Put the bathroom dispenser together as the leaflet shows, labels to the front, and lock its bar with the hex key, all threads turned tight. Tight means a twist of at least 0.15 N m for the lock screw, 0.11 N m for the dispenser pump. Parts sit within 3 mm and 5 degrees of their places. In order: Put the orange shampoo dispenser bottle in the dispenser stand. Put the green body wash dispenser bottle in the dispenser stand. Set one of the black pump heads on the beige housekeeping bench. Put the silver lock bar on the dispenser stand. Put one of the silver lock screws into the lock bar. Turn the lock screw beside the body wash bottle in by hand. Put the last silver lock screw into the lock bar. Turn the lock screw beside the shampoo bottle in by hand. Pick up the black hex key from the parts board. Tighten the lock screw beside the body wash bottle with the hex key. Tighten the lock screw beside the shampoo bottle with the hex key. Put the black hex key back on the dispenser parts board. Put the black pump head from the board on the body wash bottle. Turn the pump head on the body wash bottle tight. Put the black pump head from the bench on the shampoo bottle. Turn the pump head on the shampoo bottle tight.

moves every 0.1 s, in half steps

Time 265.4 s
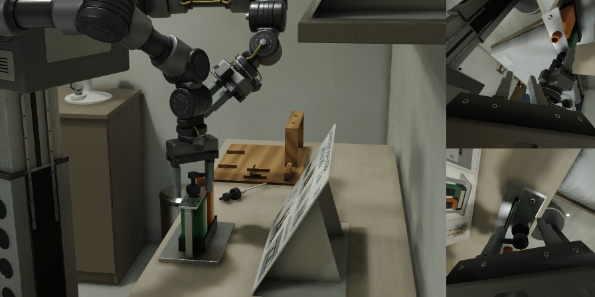C516 R478648645500600500415500447067e440540616 L481606676426565482547530417033e526545752

R500500500500390500500e500500500
R501502498500388500500e500504500
R500502500500390500500e501500503
R500498500500406500500e500500500
R500498500500430500500e499502497
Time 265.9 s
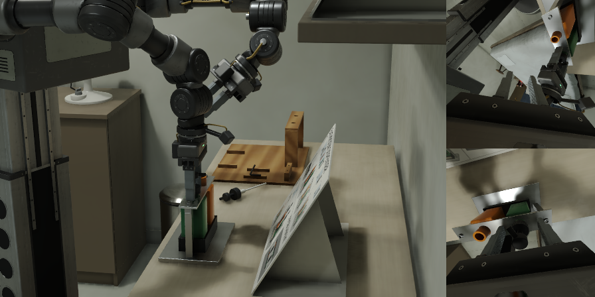C516 R478648645500600500493500400067e440540616 L481606675426565482547530417033e526545752

R499500502500458500500
hold
R500500500
hold
hold
R498500499500500500460
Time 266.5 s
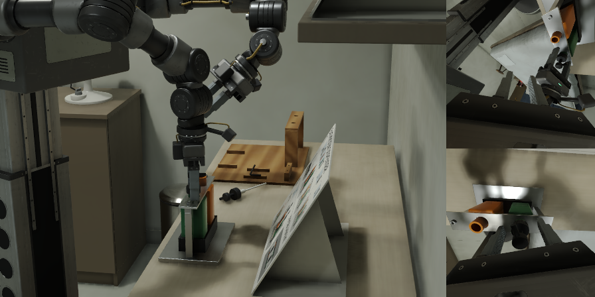C516 R478648646500600500511500401067e440540616 L481606676426565482547530417033e526545752

R498500499500500500460
R500500500500500500460
R500500500500500500460
R499500502500500500460
R500500500500500500490
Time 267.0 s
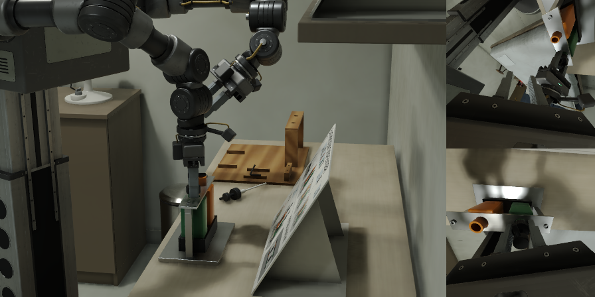C516 R478648646500600500511500401032e440540616 L481606676426565482547530417033e526545752

R500500500500500500490
R500500500500500500490
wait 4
R500500500500522500500
R500500500501546498500
R498500499500576500500
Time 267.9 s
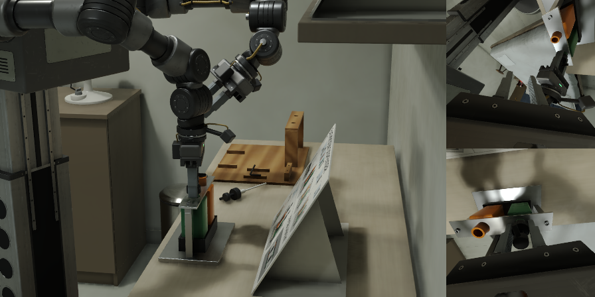C516 R478648646500600500490500400032e439541616 L481606676426565482547530417033e526545752

R498500499500598500500
R500500500500608500500
R500500500500610500500
R500500500500610500500e493526489
R500500500500612500500
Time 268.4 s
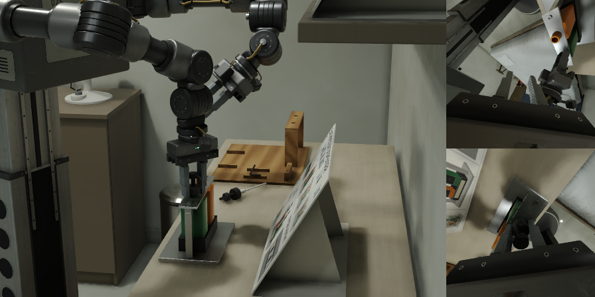C516 R478648646500600500414500450032e437549612 L481606676426565482547530417033e526545752

R500500500500610500500
R500500500498612499500
R501500498498610499500
R499500497500612500500e498518495
R498500499500610500500e499500497
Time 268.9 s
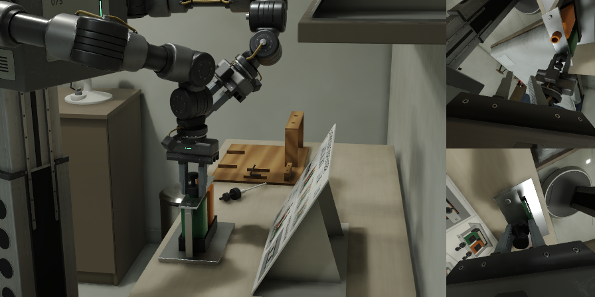C516 R478648646500600501410500544032e436556610 L481606676426565482547530417033e526545751

R498500499498610499500e500498500
R498500499498610499500e503496503
R498500499499608502500
R501500498499590502500e504496506
R501500498499568502500
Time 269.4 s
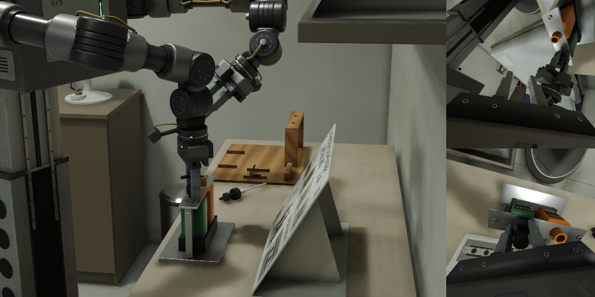C516 R478648646500600501476499597032e436556609 L481606676426565482547530417033e526545752

R500500500498550499500e503498503
R498500499498542499500
R498500499498536499500
R499500497498536499500
R499500497497538501500
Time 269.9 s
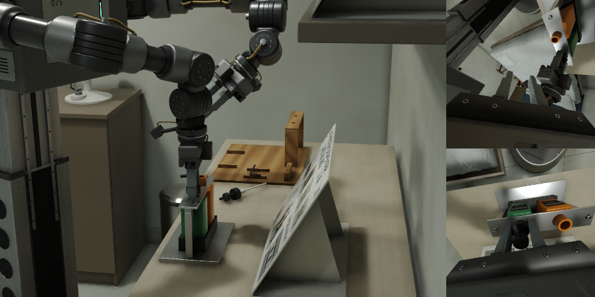C516 R478649646501600501512499599032e435557609 L481606676426565482547530417033e526545752

R499500497499536502500
R499500497497522501500
hold
hold
hold
R499500497497506501500
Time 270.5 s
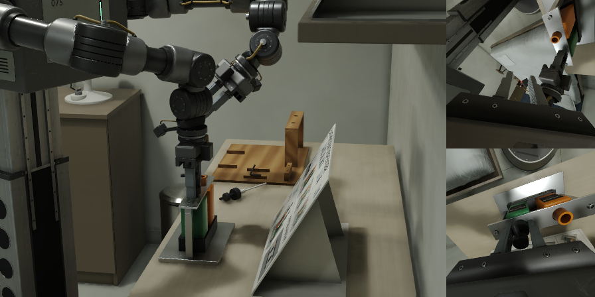C516 R478649646500600501524499597032e435558609 L481606676426565482547530417033e526545752

R499500497497508501500
hold
hold
R498500499500502500500
hold
